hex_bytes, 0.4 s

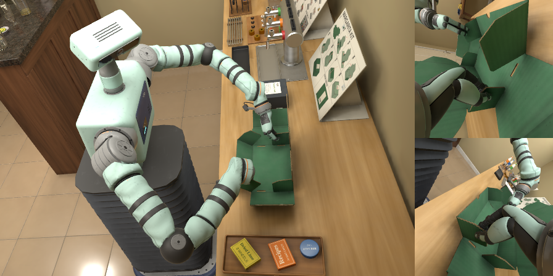R -43 1041 793, 10 100 -1, 11 0 99, 0, tips 13 32 104, 20 42 105, 2 42 104. L 79 1070 1006, 46 89 -6, 11 0 99, 0, tips 12 -33 104, 18 -42 106, 3 -43 104. Base. Camera 1116, -13 71 70, 98 18 0

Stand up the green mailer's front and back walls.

69A7FB88C8038B3801FF28038267EC7FA7D57EF80C7F27F8800800800800800800FFF800800800800800800800800800800800800
